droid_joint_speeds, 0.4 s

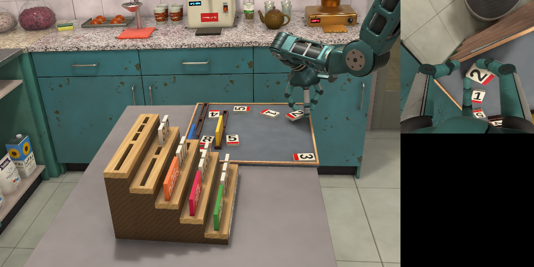R joints 29 15 77 -44 -102 -81, 353 -255 40, -6 -6 -100, 70 71 -9, 38, tips 0 -25 152, 25 14 152, -24 14 152. Torso joints 833. Base. Camera 179 1066 644, 34 -82 -46, -93 -35 -6

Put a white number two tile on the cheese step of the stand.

[0.00, 0.01, 0.01, 0.00, -0.01, -0.01, 0.85, 0.000, 0.000, 0.000, 0.000, 0.000, 0.000, 0.000, 0.000, 0.000, 0.000, 0.000, 0.000, 0.000]
